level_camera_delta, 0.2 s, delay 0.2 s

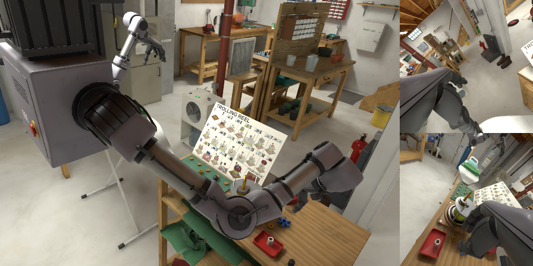R 339 613 615, 0 100 -1, -55 1 84, 26, tips 15 27 124, 22 67 125, 5 67 125, -11 40 66, -27 38 59. L -210 390 1370, 0 100 0, -73 0 -69, 96, tips 15 12 123, 26 -105 124, 5 -106 125, -16 -106 122, -40 -102 103. Base. Camera 805, 4 51 86, 100 -7 0

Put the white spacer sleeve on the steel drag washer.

R476593499500500500501t500500500i500500500m500500500r500500499l500500500 L500500500t500500500 B500500500
